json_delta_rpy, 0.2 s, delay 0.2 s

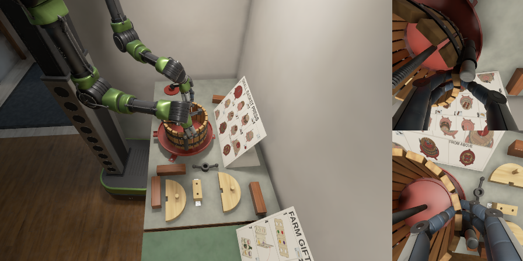R 487 -229 189, 31 5 -95, 37 -93 7, 4, tips 0 -10 144, 12 11 146, -12 11 147. L 472 -27 188, 27 -21 -94, 28 95 -13, 5, tips 0 12 144, 12 -11 146, -12 -11 146. Base. Camera 520 -830 950, -2 63 -78, 100 4 1

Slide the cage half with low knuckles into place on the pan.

{"right": {"position": {"x": -0.6, "y": 2.9, "z": 0.1}, "rotation": {"roll": -0.1, "pitch": 0.0, "yaw": 0.4}, "grip": 0.00}, "left": {"position": {"x": -2.3, "y": 2.2, "z": -0.5}, "rotation": {"roll": -0.1, "pitch": 0.0, "yaw": 0.5}, "grip": 0.00}}
